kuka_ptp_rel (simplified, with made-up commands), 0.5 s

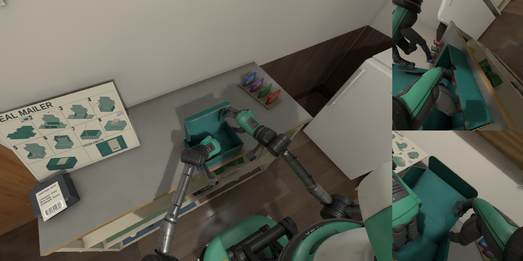R joints 11 6 -20 122 -9 -46 14, 559 -73 926, 63 12 -76, 75 16 65, 47, tips 15 16 124, 25 77 125, 6 78 125, -10 40 66, -21 39 59. L joints 45 35 -48 102 61 -58 -46, 520 44 819, 35 0 -94, -11 99 -5, 47, tips 15 -16 124, 24 -77 125, 6 -78 125, -10 -40 66, -22 -39 60. Torso joints 232. Base. Camera 222 260 1578, 47 -25 -85, -46 -89 0

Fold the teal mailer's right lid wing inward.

R: PTP_REL {A1 -0.71, A2 -6.91, A3 -3.32, A4 -5.48, A5 -22.72, A6 3.98, A7 13.74}
R: GRIP(47.9)
R: SET_index({index_x -0.3, index_y 1.0, index_z 0.7})
L: PTP_REL {A1 0.03, A2 -0.07, A3 -0.06, A4 -0.01, A5 -0.10, A6 -0.04, A7 0.08}
L: GRIP(50.0)
L: SET_index({index_x 0.1, index_y -1.1, index_z 0.2})
